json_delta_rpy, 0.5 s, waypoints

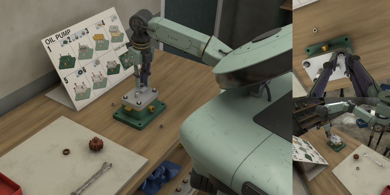R 726 -171 109, 0 0 -100, -7 -100 0, 19. Base. Camera -154 598 848, 61 -55 -57, -67 -75 1

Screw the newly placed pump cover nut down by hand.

{"arm": {"position": {"x": -0.4, "y": 0.0, "z": -0.7}, "rotation": {"roll": 0.0, "pitch": 0.3, "yaw": 64.3}}, "base": {"forward": -0.1, "left": 0.0, "turn_left": 0.0}}
